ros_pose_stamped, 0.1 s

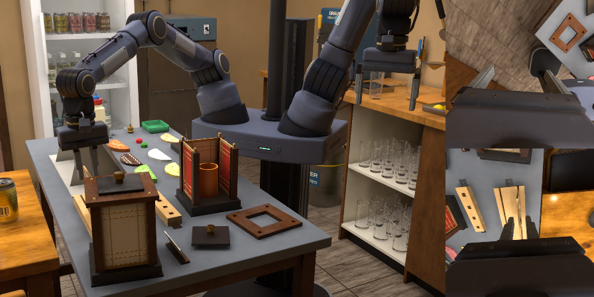R 652 -202 153, -4 2 -100, 82 -56 -5, 24. L 321 421 338, 0 0 -100, 0 -100 0, 110. Base. Camera 1488 630 584, -84 -46 -31, -48 88 1
right_pose: {position: {x: 0.6518, y: -0.2022, z: 0.1530}, orientation: {x: -0.884, y: -0.467, z: 0.014, w: 0.020}}
right_gripper: {position: 0.0243}
left_pose: {position: {x: 0.3207, y: 0.4214, z: 0.3378}, orientation: {x: 1.000, y: 0.000, z: -0.001, w: 0.000}}
left_gripper: {position: 0.1100}
base: {forward: 0.0000, left: 0.0000, turn_left: 0.000}

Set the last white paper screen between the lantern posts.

right_pose: {position: {x: 0.6510, y: -0.2018, z: 0.1460}, orientation: {x: -0.884, y: -0.467, z: 0.013, w: 0.020}}
left_pose: {position: {x: 0.3205, y: 0.4214, z: 0.3378}, orientation: {x: 1.000, y: 0.000, z: 0.000, w: 0.000}}
